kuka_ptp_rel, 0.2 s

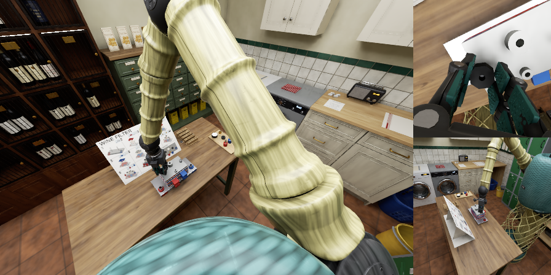R joints 131 -10 24 113 146 21 76, 609 39 148, 0 0 -100, -35 -94 0, 30. Torso joints 820. Base. Camera 126 -31 812, 66 -27 -70, -38 -92 0

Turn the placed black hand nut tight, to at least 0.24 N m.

PTP_REL {A1 0.02, A2 -0.06, A3 0.00, A4 0.00, A5 0.02, A6 -0.03, A7 0.06}
GRIP(43.7)
